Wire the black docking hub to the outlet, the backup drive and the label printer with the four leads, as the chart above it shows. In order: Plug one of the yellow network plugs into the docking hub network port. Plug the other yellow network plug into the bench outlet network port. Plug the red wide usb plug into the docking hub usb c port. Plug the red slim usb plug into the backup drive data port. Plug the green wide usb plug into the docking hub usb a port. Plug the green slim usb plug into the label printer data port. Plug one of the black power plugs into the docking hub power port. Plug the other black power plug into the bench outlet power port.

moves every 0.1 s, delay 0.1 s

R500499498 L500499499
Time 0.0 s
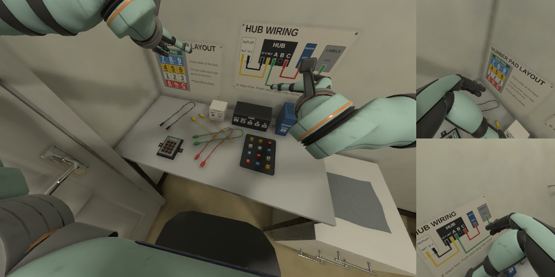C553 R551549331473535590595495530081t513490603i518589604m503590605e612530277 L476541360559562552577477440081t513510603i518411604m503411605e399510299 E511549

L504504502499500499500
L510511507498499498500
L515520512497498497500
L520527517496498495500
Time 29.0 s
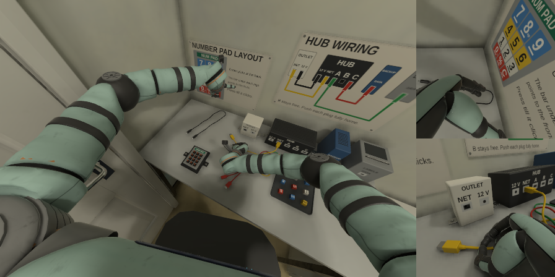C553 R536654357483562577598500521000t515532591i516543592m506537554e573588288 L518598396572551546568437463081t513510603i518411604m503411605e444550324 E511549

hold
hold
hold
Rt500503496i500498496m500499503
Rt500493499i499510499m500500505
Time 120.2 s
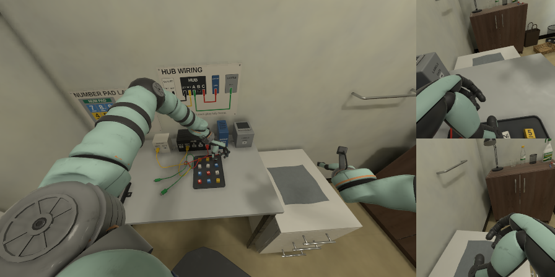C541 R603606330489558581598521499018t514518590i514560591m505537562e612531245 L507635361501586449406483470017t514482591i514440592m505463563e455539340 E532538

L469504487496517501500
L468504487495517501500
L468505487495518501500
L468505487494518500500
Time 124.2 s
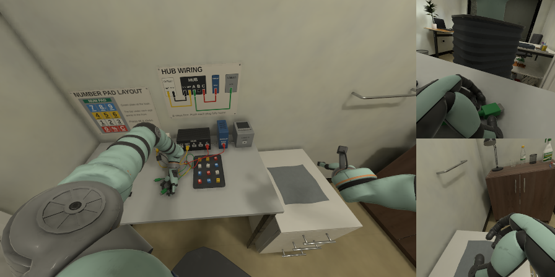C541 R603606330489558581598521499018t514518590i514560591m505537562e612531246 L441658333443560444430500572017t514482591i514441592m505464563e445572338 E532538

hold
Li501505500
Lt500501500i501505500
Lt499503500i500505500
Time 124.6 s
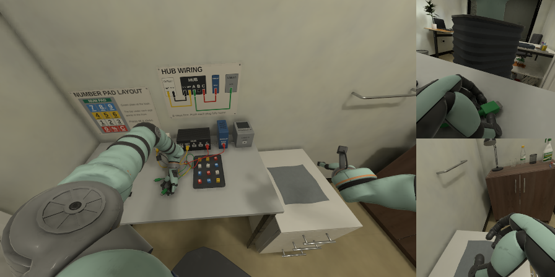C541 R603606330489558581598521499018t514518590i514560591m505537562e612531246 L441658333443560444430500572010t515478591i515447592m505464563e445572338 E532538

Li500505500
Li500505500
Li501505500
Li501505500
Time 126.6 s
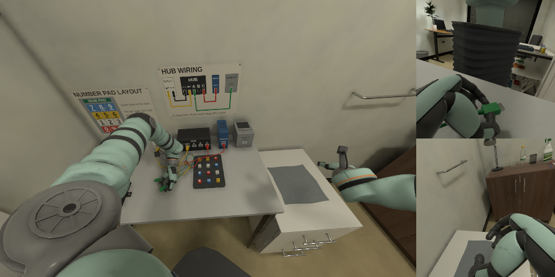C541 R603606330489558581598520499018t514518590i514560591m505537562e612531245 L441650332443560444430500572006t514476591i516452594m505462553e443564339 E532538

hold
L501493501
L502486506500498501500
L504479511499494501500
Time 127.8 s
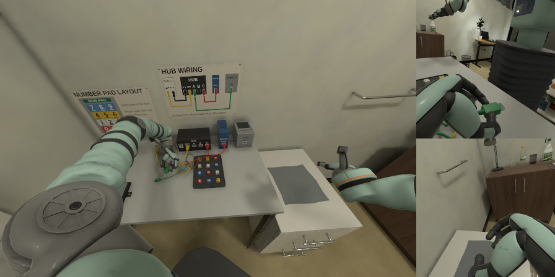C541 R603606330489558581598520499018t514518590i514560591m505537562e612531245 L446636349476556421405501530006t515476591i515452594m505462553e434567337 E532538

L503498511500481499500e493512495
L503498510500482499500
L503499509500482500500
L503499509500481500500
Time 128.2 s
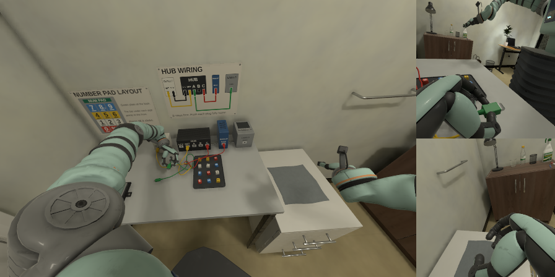C541 R603606330489558581598520499018t514518590i514560591m505537562e612531245 L449636355499556417400502502006t515476592i515452594m505462553e430571335 E532538

L502498509501481499500t500487493i503516490
L502498508501481499500t500488494i503515491
L503498508501481500500t500489495i503514492
L502498508501481500500t500491495i502512492
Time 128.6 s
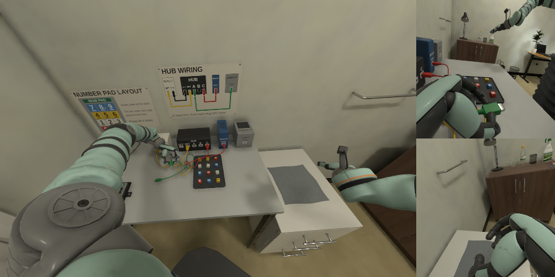C541 R603606330489558581598520499018t514518590i514560591m505537562e612531245 L450636359524556421404502473006t514476592i515452594m505462553e424569333 E532538

L502498507501482499500t501489494i503514491
L502498507501482499500t500488493i503515490
L502498507501481500500t500492496i502511494
L503498506501481500500t500491495i503513492
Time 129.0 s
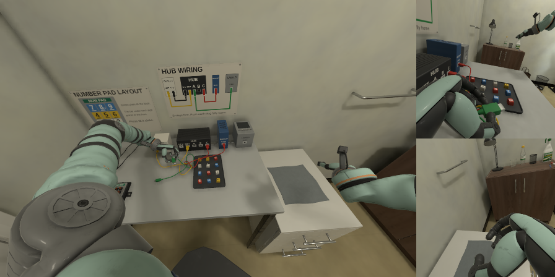C541 R603606330489558581598520499018t514518590i514560591m505537562e612531245 L452636364545557431415503447006t514476591i515452594m505462553e418563332 E532538

L503498506501481500500t501490494i503514491
L502498506501481500500t501488494i504515490
L502498506501482500500t501487493i504516489
L503498506501481500500t501491495i503513492
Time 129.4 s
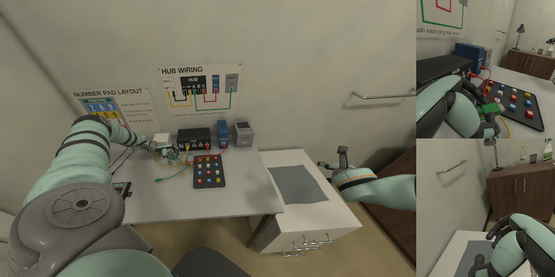C541 R603606330489558581598520499018t514518590i514560591m505537562e612531245 L454636368563557448434504425006t514476591i515452594m505462553e412557329 E532538

L504498505501481500500t500493496i502511494
L503498505501482501500i502511493
L503498505501482501500i502511494
L504498505501481500500
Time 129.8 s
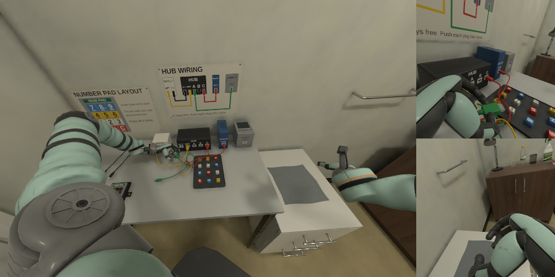C541 R603606330489558581598520499018t514518590i514560591m505537562e612531245 L456636371575558468458505409006t514476591i515452594m505462553e407553326 E532538

L504498504501481500500e494495496
L504498504501482500500
L504498505501481501500
L504498505501481501500
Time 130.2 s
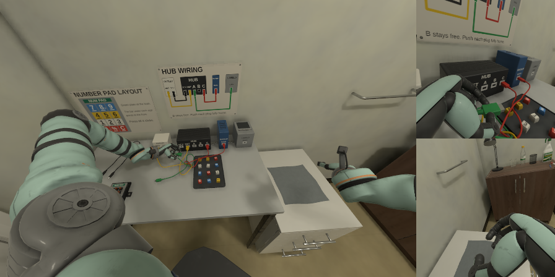C541 R603606330489558581598521499018t514518590i514560591m505537562e612531246 L457636375581559492486505401006t514476591i515452594m505462553e404550323 E532538

L505498504501482501500
L505498503501482500500
L505498504501481500500
L506498504501481501500
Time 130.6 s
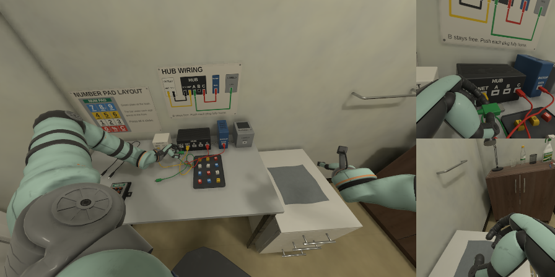C541 R603606330489558581598520499018t514518590i514560591m505537562e612531246 L459636378579559515514506401006t514476591i515452594m505462553e402551322 E532538

L506498504500481501500i502511493
L506498504500481501500t502490495i503513492
L505498504501481501500t502489494i503514491
L506499504501481501500t502487494i503516491e514506511
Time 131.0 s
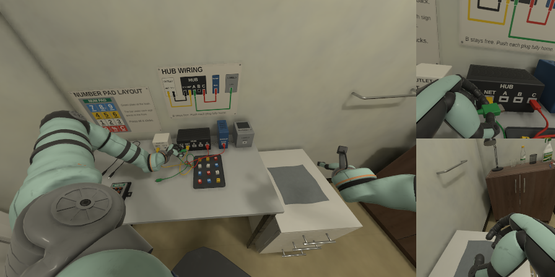C541 R603606330489558581598520499018t514518590i514560591m505537562e612531246 L461636381571560537541507409006t514476591i515452594m505462553e405552324 E532538

L507500503500481501500t502486493i504517489
L507500503500481501500t502485492i504518488
L507499503500481501500
L508500503501480501500
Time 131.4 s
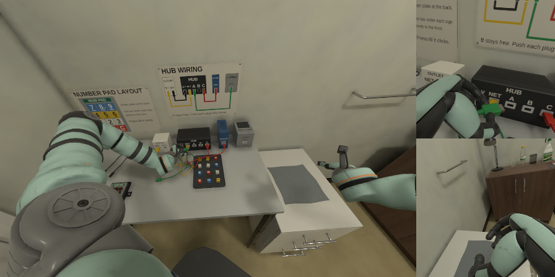C541 R603606330489558581598520499018t514518590i514560591m505537562e612531245 L464637383557561554565507424006t514476592i515452594m505462553e411556328 E532538

L508502503501480501500
L508503503500481501500
L509503503500481501500
L509504503500481501500
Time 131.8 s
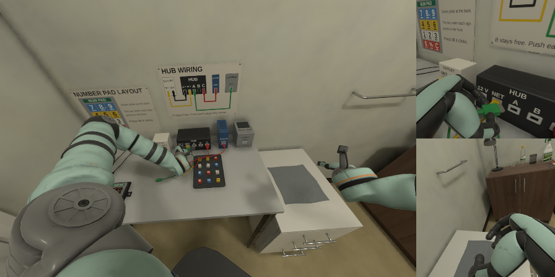C541 R603606330489558581598520499018t514518590i514560591m505537562e612531245 L467639385538563568584507446006t514476591i515452594m505462553e420563332 E532538

L508505504501481501500
L508505504501481500500
L508505504500480500500
L507506504500481501500
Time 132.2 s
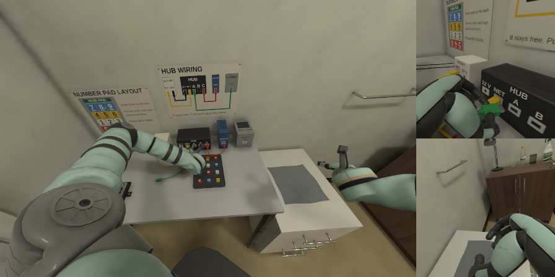C541 R603606330489558581598520499018t514518590i514560591m505537562e612531245 L469642387517563576596508472006t514476591i515452594m505462552e430572335 E532538

L507508504500481501500i504516489
L506507504500483500500t502484492i504518488
L505506503500485500500t502489494i503514491
L504504502500488500500t501492496i502511494
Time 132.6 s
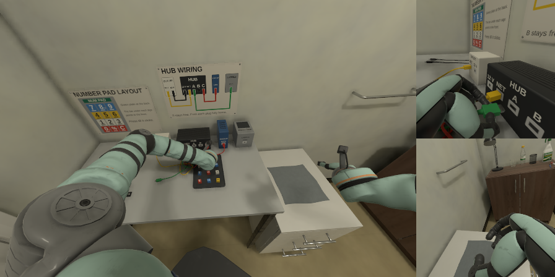C541 R603606330489558581598521499018t514518590i514560591m505537562e612531245 L471646389496564577600508498006t514476592i515452594m505462552e442579335 E532538

L503502501500492500500
L502500500500495500500
hold
L500499499
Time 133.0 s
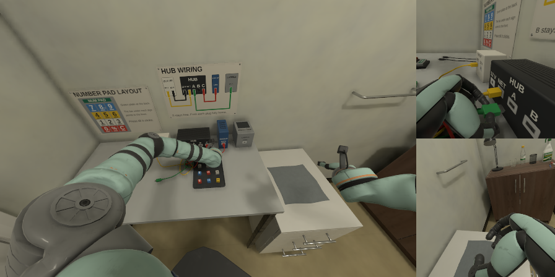C541 R603606330489558581598521499018t514518590i514560591m505537562e612531245 L472647390489564576599509507006t514476592i515452594m505462552e446581334 E532538

hold
hold
hold
L499498502503500497500
L499497505505499493500
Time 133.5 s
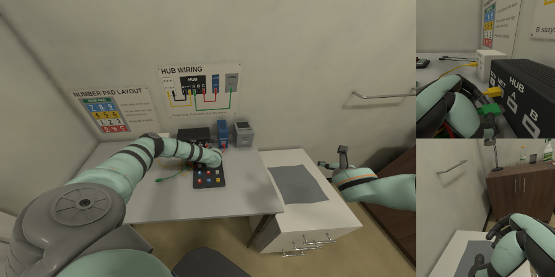C541 R603606330489558581598521499018t514518590i514560591m505537562e612531245 L472647391490563577600507507006t514476592i515452594m505462552e446581334 E532538

L499497505505499492500
L500498504505500494500
L500498502503500497500
hold
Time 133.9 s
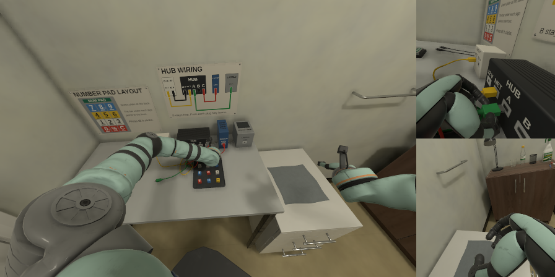C541 R603606330489558581598521499018t514518590i514560591m505537562e612531245 L472647393495558581600497508006t514476592i515452594m505462552e444581334 E532538

hold
hold
L500498500
L500498501
L499498501
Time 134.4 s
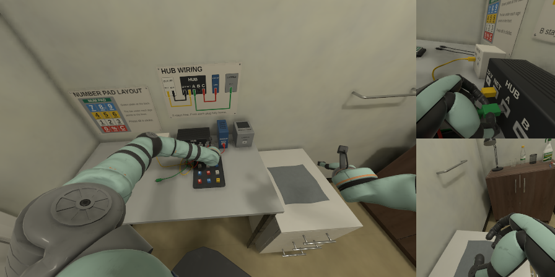C541 R603606330489558581598521499018t514518590i514560591m505537562e612531245 L472647394495558581600497508006t514476592i515452594m505462552e444581335 E532538

L499498501
L500498502
L500498502
Lt502491495i503513492
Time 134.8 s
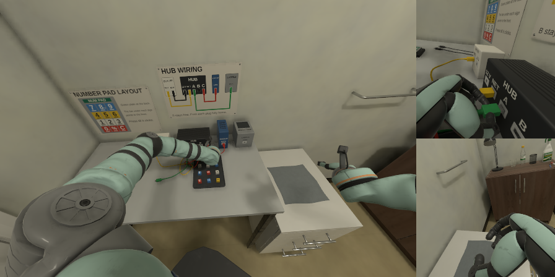C541 R603605330489558581598521499018t514518590i514560591m505537562e612531245 L472647395495558581600497508006t513476592i515452594m505462552e445581335 E532538

Lt502489495i503514491
L500499501t502488494i503516490
Lt502486493i504517489
Lt502485492i504518488
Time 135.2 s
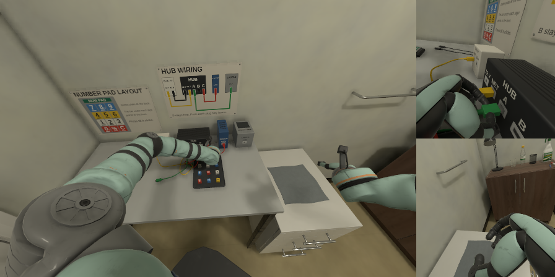C541 R603606330489558581598521499018t514518590i514560591m505537562e612531246 L472647395495558581600497508006t514476591i515452594m505462552e445581335 E532538

Lt502484492i504519487
L500498500500498501500t504477486i506524480
L500498500500496502500t504473482i507527475
L501498501500496503500t505473481
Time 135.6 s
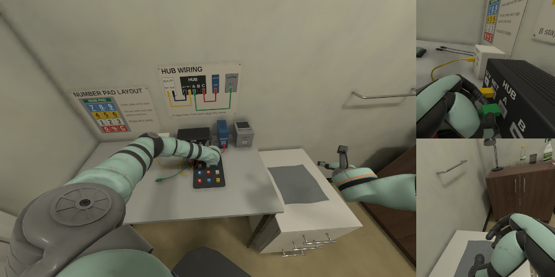C541 R603606330489558581598521499018t514518590i514560591m505537562e612531246 L472647395492558581599499511006t513476591i515452594m505462553e446581335 E532538

L500498503500495504500i507528474
L500498505500495503500t505473481
L500498506500495503500
L499498507500497503500
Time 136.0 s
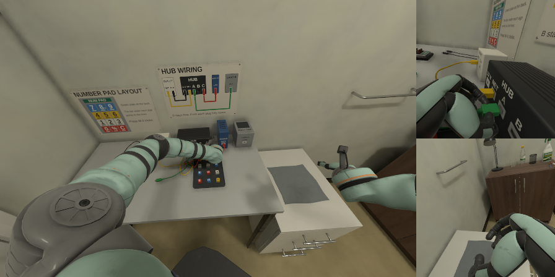C541 R603605331489558581598521499018t514518590i514560591m505537562e612531246 L472647396483558580598504518005t512474591i515450595m505462553e452584335 E532538

L499498508
L498498508
hold
hold
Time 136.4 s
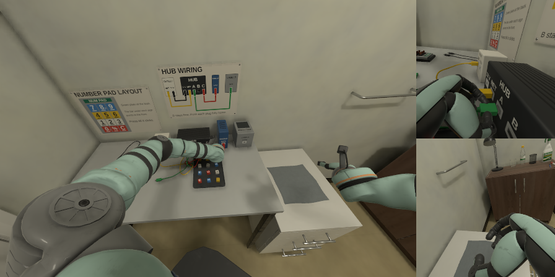C541 R603605331489557581598521499018t514518590i514560591m505537562e612531247 L472647397482558579598505519004t511473590i515449595m505462553e453584335 E532538

L498499505
L498499504
L498499503
hold
L498498502
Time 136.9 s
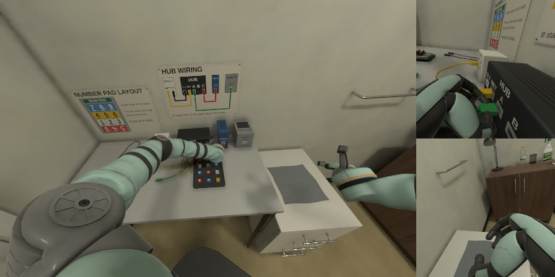C541 R603606331489558581598521499018t514518590i514560591m505537562e612531246 L472647397482558579598505519005t511473590i515449595m505462553e453584334 E532538

hold
Lt507476483i508531472
hold
L498498503501499500500
L499498504501498500500
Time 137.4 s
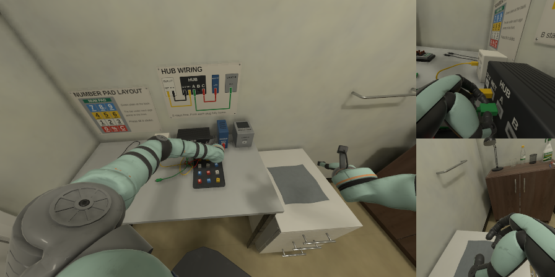C541 R603606330489558581598521499018t514518590i514560591m505537562e612531246 L472647396482558579598505519005t511473590i515449595m505462553e453584334 E532538

L498499504500498500500
L497500504500498500500
hold
L497499506500498501500
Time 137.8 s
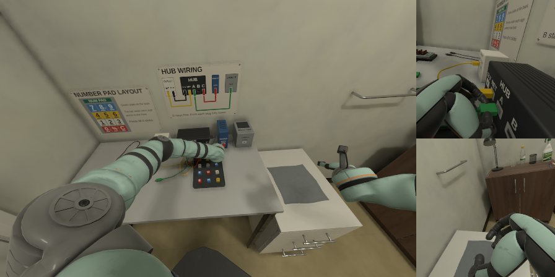C541 R603606331489558581598521499018t514518590i514560591m505537562e611531246 L472647397480558579598504521005t511473590i515449595m505462553e454584334 E532538

L497499508
L497499509
L497499510501499500500
hold
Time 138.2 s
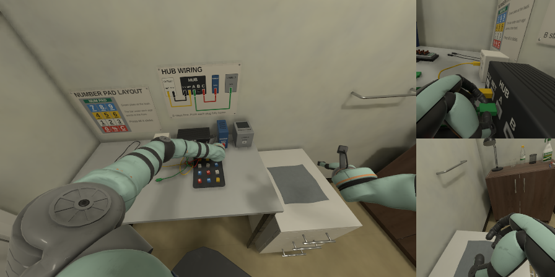C541 R603605331489557581598521499018t514518590i514560591m505537562e612531247 L472647398479558579597505523004t511472589i514449595m505462553e456585334 E532538

L497499505500499500500
L497499504
L497499502
L497499501
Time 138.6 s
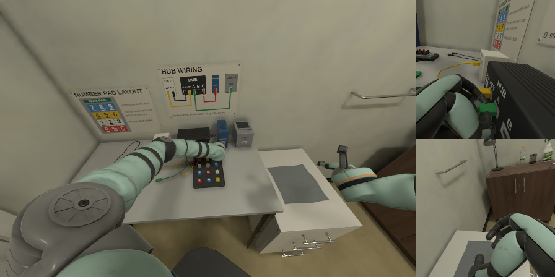C541 R603606331489558581598521499018t514518590i514560591m505537562e611531246 L472647398478558579597505524004t511473590i515449595m505462552e456585334 E532538

L497499501
hold
hold
Lt507476484i507530474
L498499501t506482490i506524482m500500502
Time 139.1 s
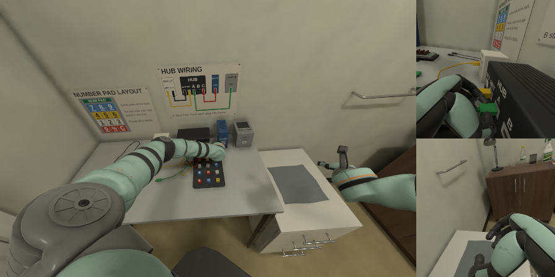C541 R603606330489558581598521499018t514518590i514560591m505537562e611531246 L472647397478558579597505524004t511473590i515449595m505462552e455585334 E532538

Lt504494497i502509492m500501504
Lt504502500i500498496m500501508
L500495500t504502501i500497497m500501506
L501490498t504502501i500497498m500500506
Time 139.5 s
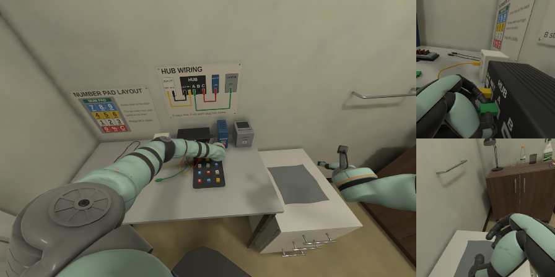C541 R603606330489558581598521499018t514518590i514560591m505537562e612531246 L472646397478558578597505524007t514475590i515447592m505464559e455584333 E532538

L503487493i500498499m500500504
L505484489t500501500i500499500
L505483488t499500500e497491504
L504485490i500501501
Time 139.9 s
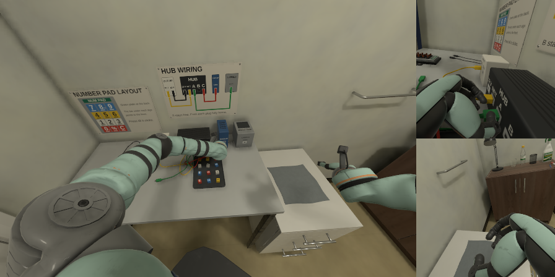C541 R603606330489558581598521499018t514518590i514560591m505537562e612531245 L474640393478558579597505524009t515476591i515445591m505464562e452581335 E532538

L502490494i500501500
hold
hold
hold
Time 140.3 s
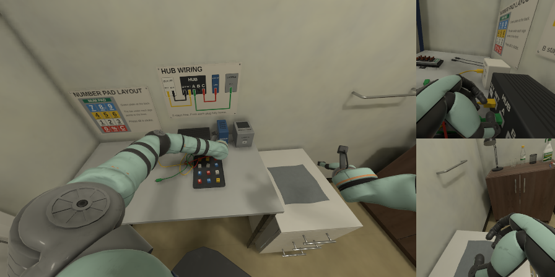C541 R603606330489558581598521499018t514518590i514560591m505537562e612531245 L475638392478558579597505524008t515476591i515446592m505464562e452580335 E532538

L500498498
L503493497500501499500
L509485496501502497500
L515476494501502494500
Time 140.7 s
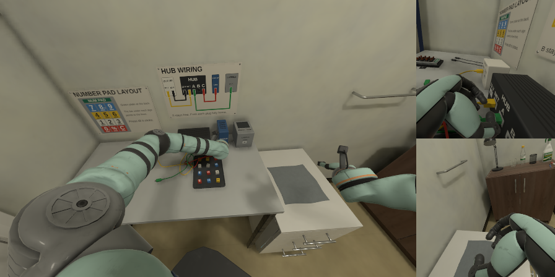C541 R603606330489558581598521499018t514518590i514560591m505537562e612531245 L477636392480558579597503522008t515476591i515446591m505464562e451578336 E532538

L520469493501503491500
L524464492501504490500
L528461491501504489500
L531460490501505487500
